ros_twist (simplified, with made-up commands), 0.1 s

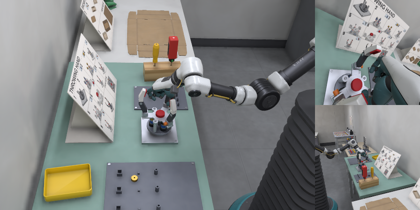R 625 -275 160, -3 -2 -100, 76 -65 -1, 29, tips 16 17 107, 16 77 107, 6 44 74, -10 40 66, -21 39 60. Base. Camera 916 667 1013, -21 -72 -66, -97 23 6

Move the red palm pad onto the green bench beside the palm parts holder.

twist: {linear: {x: -0.004, y: 0.000, z: -0.151}, angular: {x: 0.00, y: 0.00, z: 0.00}}
gripper: {position: 0.029}
thumb: {thumb_x: 0.000, thumb_y: 0.000, thumb_z: 0.000}
index: {index_x: 0.000, index_y: 0.000, index_z: 0.000}
middle: {middle_x: 0.000, middle_y: 0.000, middle_z: 0.000}
ring: {ring_x: 0.000, ring_y: 0.000, ring_z: 0.000}
little: {little_x: 0.000, little_y: 0.000, little_z: 0.000}
cmd_vel: {linear: {x: 0.000, y: 0.000}, angular: {z: 0.00}}
